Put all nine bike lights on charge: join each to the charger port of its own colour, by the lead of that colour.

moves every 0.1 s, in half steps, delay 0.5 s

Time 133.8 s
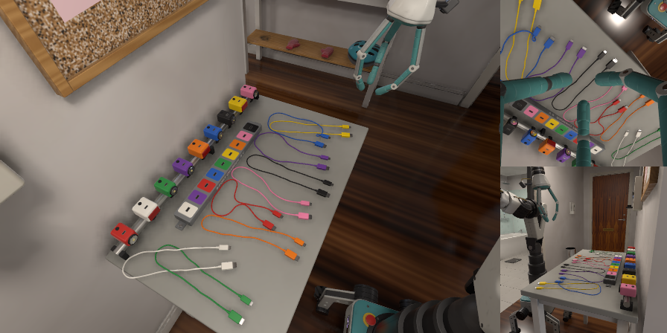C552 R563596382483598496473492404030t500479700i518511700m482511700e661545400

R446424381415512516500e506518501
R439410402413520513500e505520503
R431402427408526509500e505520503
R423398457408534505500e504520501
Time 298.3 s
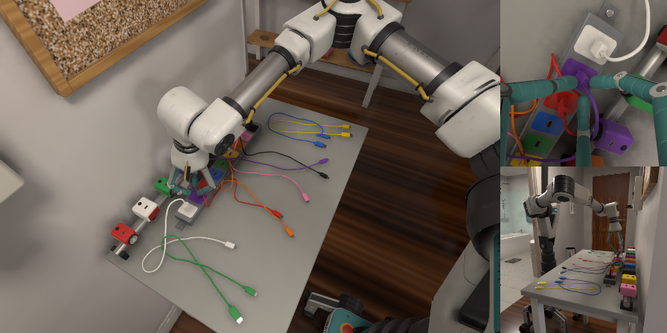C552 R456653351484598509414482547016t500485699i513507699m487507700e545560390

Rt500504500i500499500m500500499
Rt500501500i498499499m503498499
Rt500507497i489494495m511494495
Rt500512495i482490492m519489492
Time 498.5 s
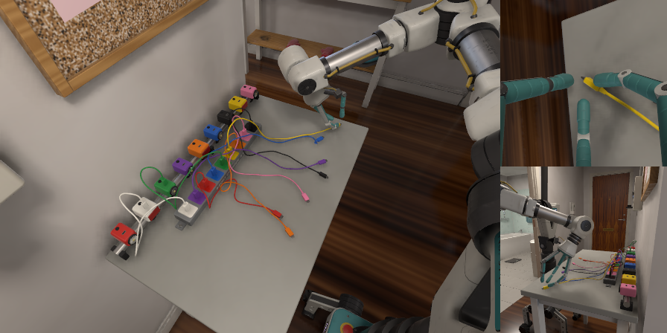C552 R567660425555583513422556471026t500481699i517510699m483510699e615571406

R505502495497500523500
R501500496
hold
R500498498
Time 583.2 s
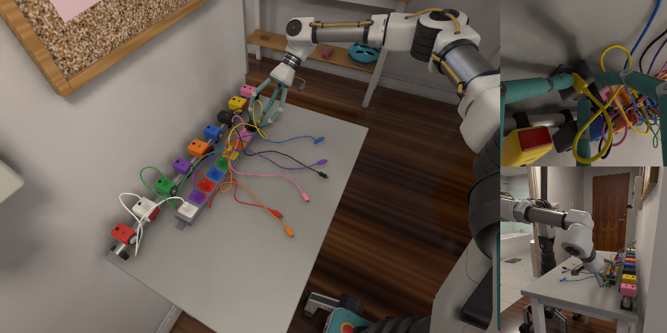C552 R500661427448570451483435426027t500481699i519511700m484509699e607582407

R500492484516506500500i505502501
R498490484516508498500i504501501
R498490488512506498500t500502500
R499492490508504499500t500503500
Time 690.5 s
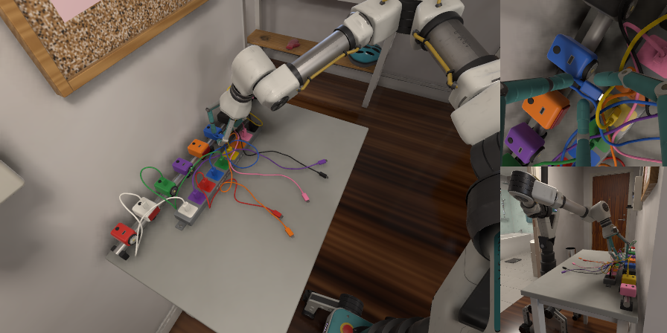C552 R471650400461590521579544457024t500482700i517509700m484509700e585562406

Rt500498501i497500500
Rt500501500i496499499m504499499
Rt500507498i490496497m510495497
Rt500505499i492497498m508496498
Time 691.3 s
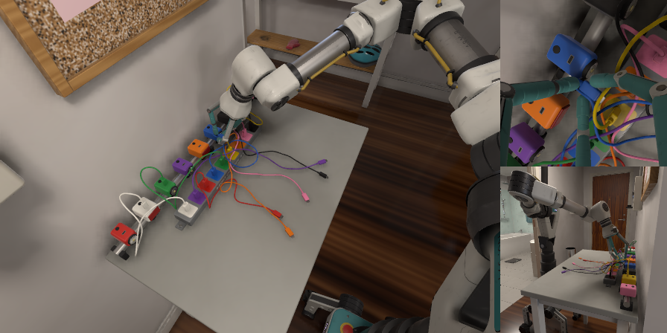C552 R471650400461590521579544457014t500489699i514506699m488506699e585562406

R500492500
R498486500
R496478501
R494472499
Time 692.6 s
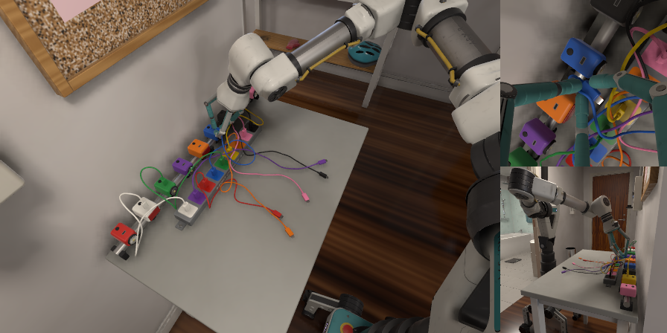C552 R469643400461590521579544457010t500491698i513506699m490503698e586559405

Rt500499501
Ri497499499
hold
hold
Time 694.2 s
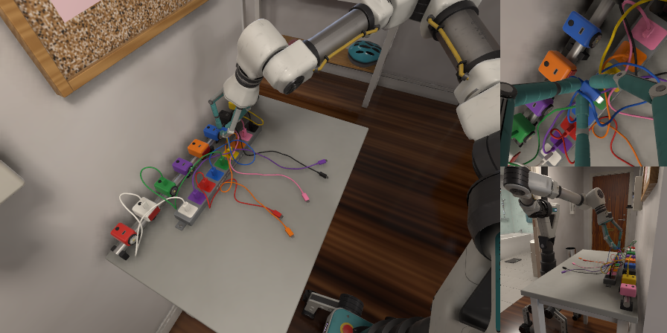C552 R477633389462591518584542465012t500490699i513507699m489505700e591555405

R516508433497460496500
R515510433497460496500
R513512433498460498500
R511514434498460498500e494502501
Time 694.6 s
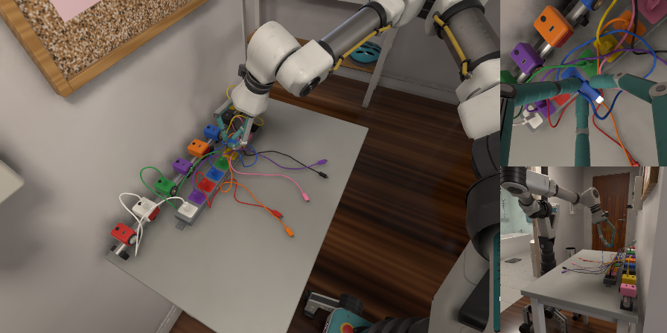C552 R482633376463592509591538482012t500490699i513507699m489505700e593554405

R509516434498460500500e490502499
R507518434496462501500e488502500
R505522435496462503500
R503524435496462503500
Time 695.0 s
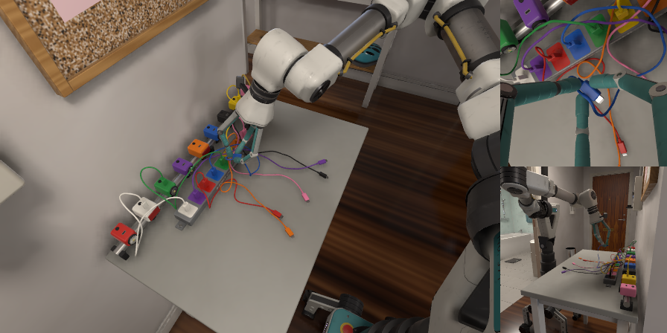C552 R485635365464593499593536503012t500490699i513507699m489505700e593554405

R501528437497462505500
R499530437497462505500
R495534436497462507500
R493538436497464507500
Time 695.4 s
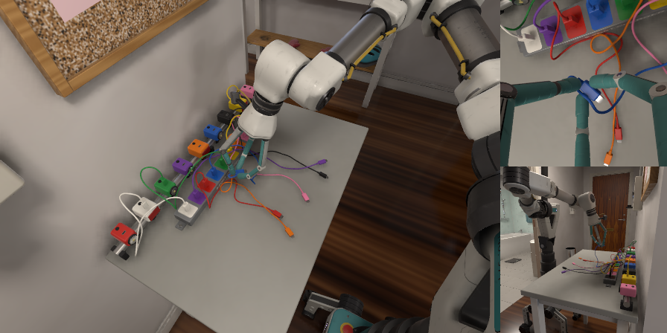C552 R487638353466593490590535525012t500490699i513507699m489505700e590554404

R491544439497466507500e461520498
R489550441497468507500e461522498
R488556447497472507500
R487564451497478507500
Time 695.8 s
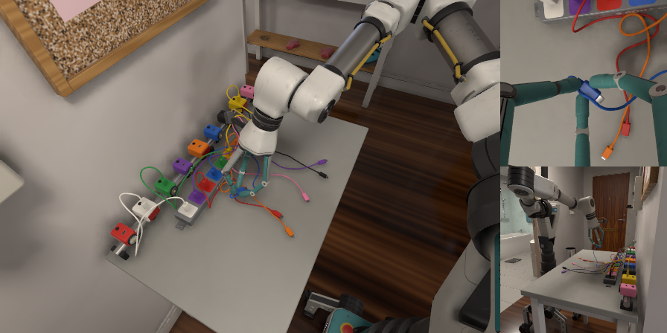C552 R487643342467593481582538543012t500490699i513507699m489505700e586556405

R489560463499486504500t500497500i498500500m500502500
R492556473
R495546482i497500500m500502500
R499536490
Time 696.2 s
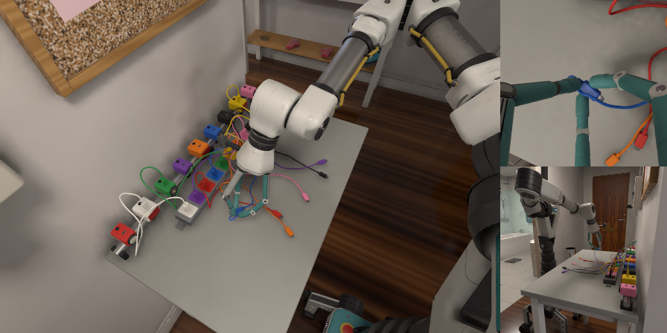C552 R486650331469591473570541559012t500490699i513507699m489505700e579559404

R499520494
R501508496i497499499m502500499
hold
Ri497499499m503500499
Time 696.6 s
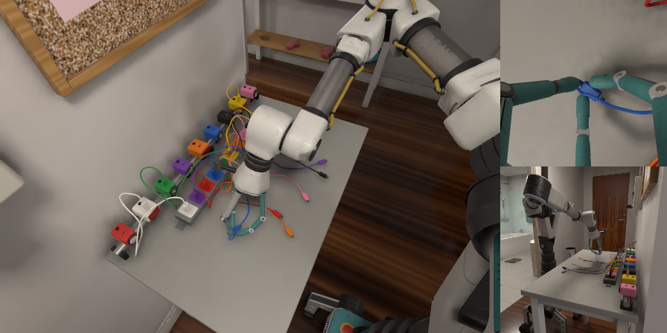C552 R484661324470590468562544565014t500487699i513507700m488506700e572565403

hold
hold
Rt500494501i503503500m497504500
Rt500493500i504504499m495505499
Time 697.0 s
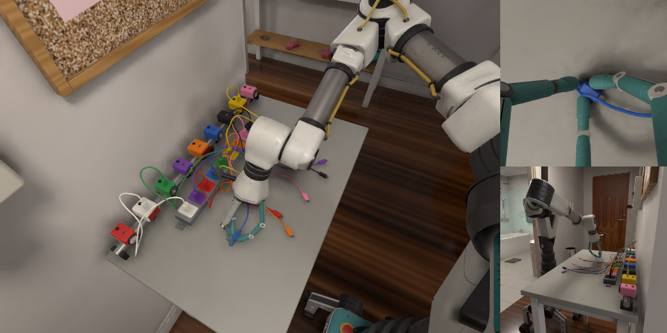C552 R484666323470590468562544565015t500487699i512507700m487507700e570568403

R500500498t500495500i505505500m495505500
Ri504504500m495504501
Ri504503501
Ri504503501
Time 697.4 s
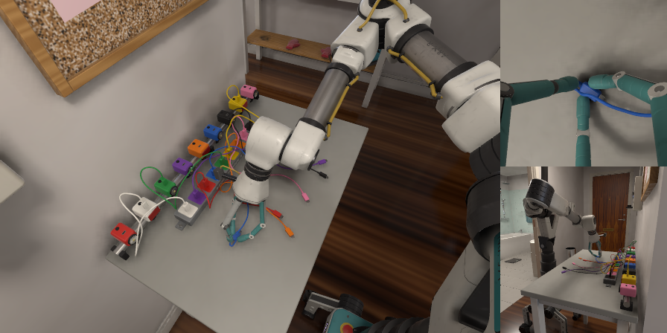C552 R484666323470590468562544565015t500487699i512506700m488507699e570568403

Rm496503501
hold
R502494498i504503502m496503502
R500486498m496503502
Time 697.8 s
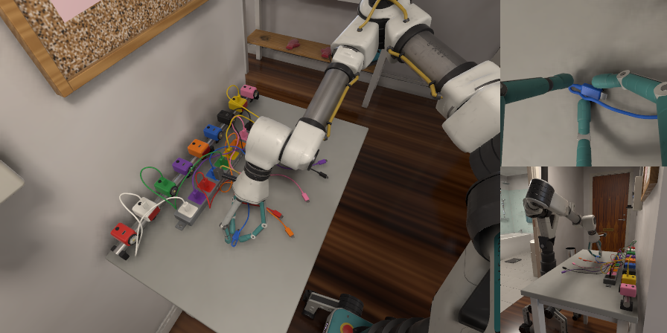C552 R484666323470590468562544565024t500480699i515509698m484510698e570568403

R498472500
R493458505i500501500m500500501e512470500
R487448510i498498499m502498499e514464500
R484448512m503497499e512464498
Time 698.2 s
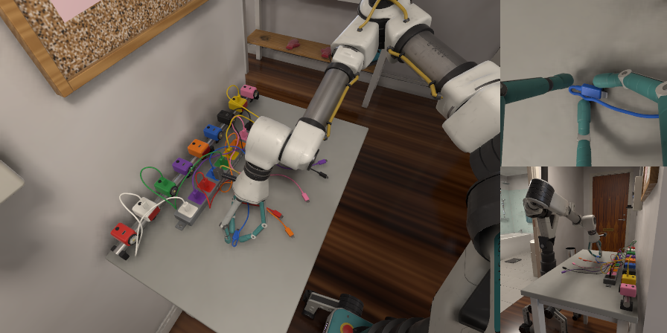C552 R484666323470590468562544565026t500480699i516510698m483510698e570568403

R486454512e508472497
R487466510i499499500
R493478505
hold
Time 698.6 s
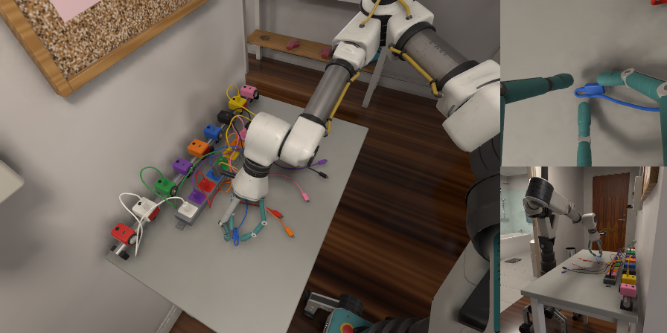C552 R483662324470590468562544565032t500480699i520512700m480513700e571566403

hold
hold
hold
hold
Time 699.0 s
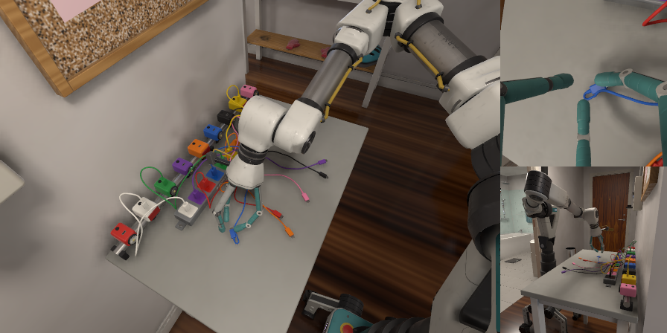C552 R481655326470590468562544565027t500480699i518510699m483510699e571561402

hold
R502500498
hold
hold
hold
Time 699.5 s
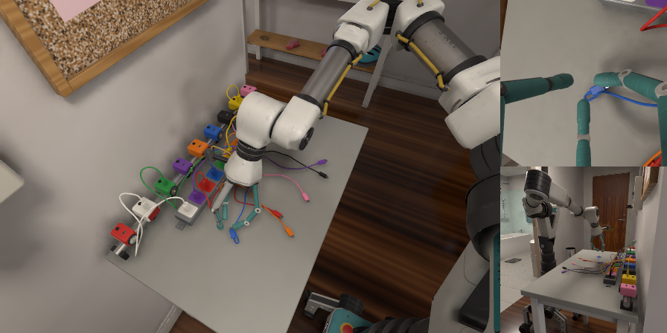C552 R480653327470590468562544565027t500480699i517510699m483510699e572560402

R501498496500506498500
R501496494497512494500
R503496492496520488500
R503496492494526485500
R503496490493532483500
R503496490493538481500
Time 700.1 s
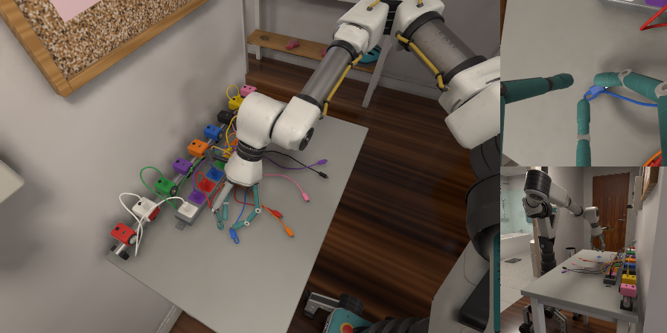C552 R480654327470590468562544565027t500480699i517510699m483510699e572560402

R503498490493540479500
R503500490495540479500e478486491
R503502490495540479500e478486491
R503502492495542479500e480486489
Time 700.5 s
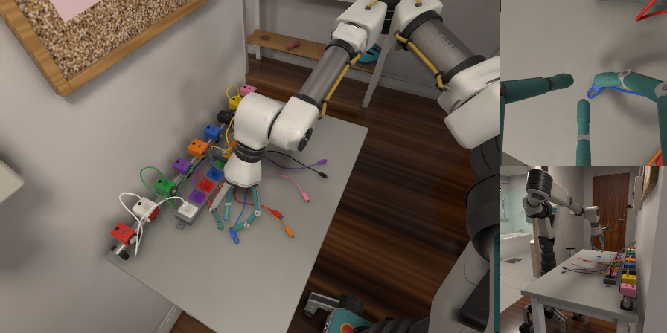C552 R481653326472591469572541556027t500480699i517510699m483510699e570559402

R501502492495542480500
R501502492495542480500
R501502492497542480500
R501502494497542480500
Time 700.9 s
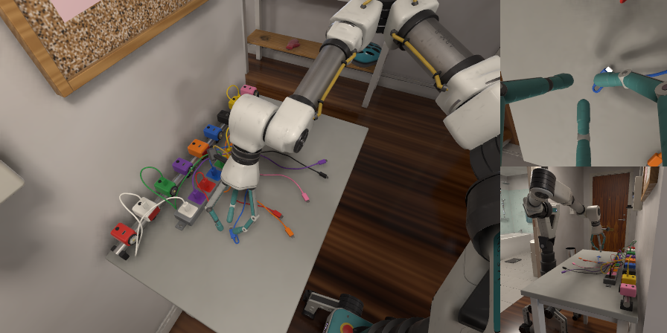C552 R481654325476593472588533535027t500480699i517510699m483510699e567558400

R501502494497542480500
R499504494497542482500
R501504494497542482500e482488488
R501504494499542482500
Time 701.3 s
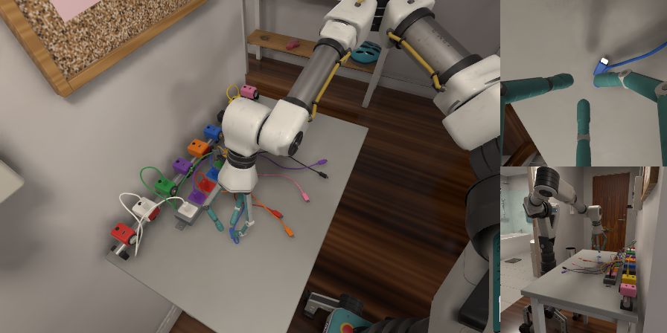C552 R482654324481595474597522511027t500480699i517510699m483510699e563556398

R499502494499542482500
R499504494499542482500
R499504494502544484500
R501504496502544484500
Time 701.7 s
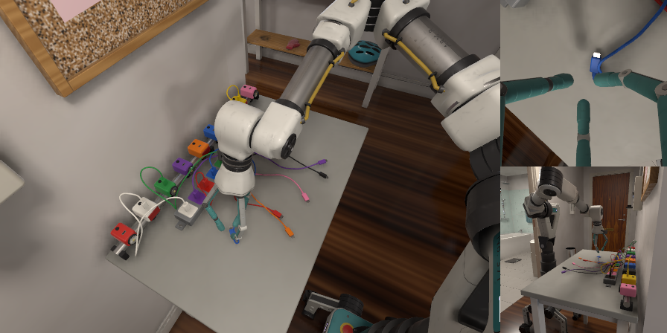C552 R482655324486596477598511486027t500480699i517510699m483510699e559555396

R501504496502544484500
R499504494502542484500e478494485
R499506494502542484500
R499504494504544483500
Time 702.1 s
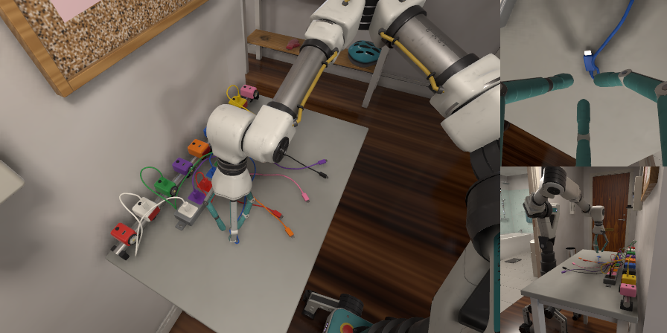C552 R482656323491597479592501462027t500480699i517510699m483510699e555553394

R499504496504544483500e480492485
R501504496504544485500
R499506496504542485500
R499508496506542485500
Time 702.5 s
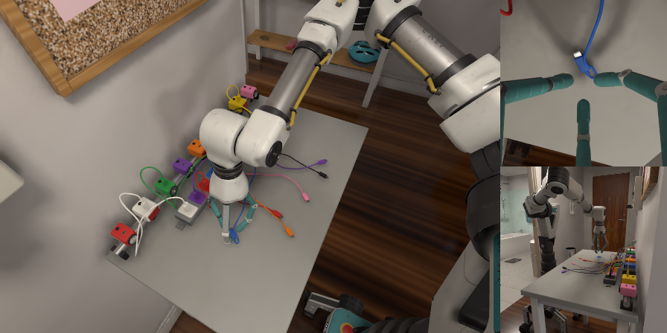C552 R482658323495598482579492439027t500480699i517510699m483510699e551552391

R499508496506540487500e479492483
R499508496504534489500e482494484
R501512496503524493500
R501518496
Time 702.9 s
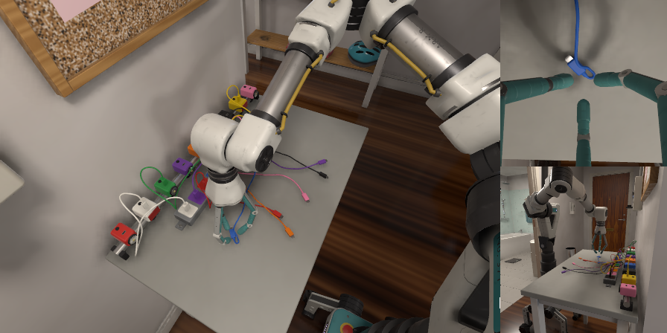C552 R483659323500599484560487421027t500480699i517510699m483510699e547550388

R502520498
R502516498
R502512498
R502508498
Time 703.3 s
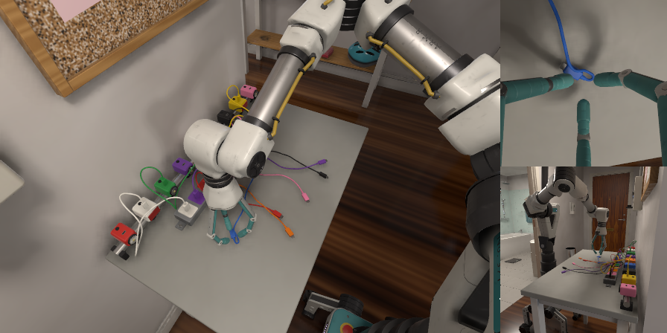C552 R483660323504599487539486409027t500480699i517510699m483510699e544548385

R502506498
R501506496
R501506496
Rt500498501
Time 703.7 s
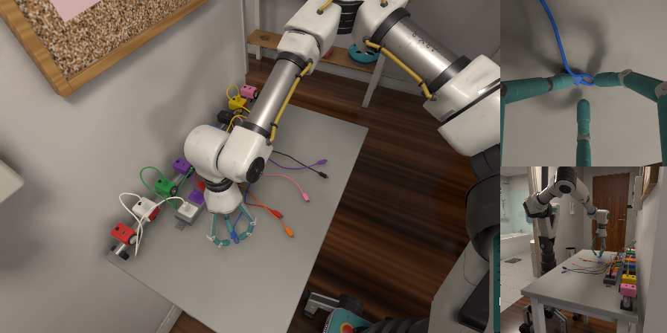C552 R483664323505599487536486408027t500480699i517510699m483510699e542550384

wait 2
R501502496t500497502
R501498496
R504496497
R506498499t500497501
R506502499t500497501
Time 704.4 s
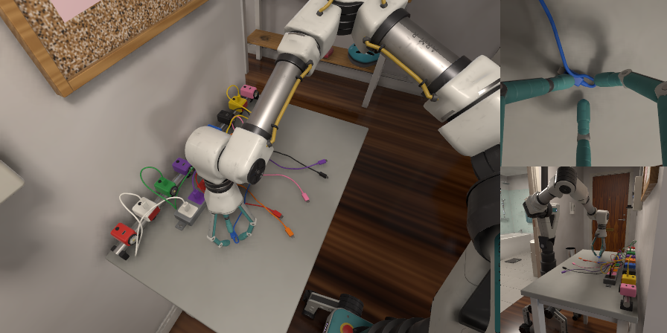C552 R483664323504599488536487408026t500482699i517510699m483510699e542550384

R504504497
R504506497500500498500
hold
R503506495500496498500t500498500
R505506493500492498500
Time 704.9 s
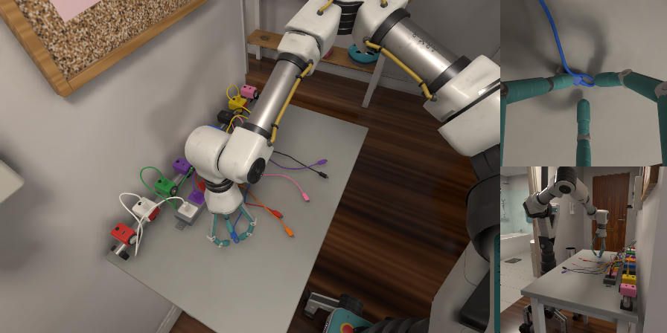C552 R483664323505599487536486408027t500480700i517510699m483510699e542550385

R506506489500486498500
R508506483500482500500
R511506476498476500500t500498501e487504492
R512506472498470500500
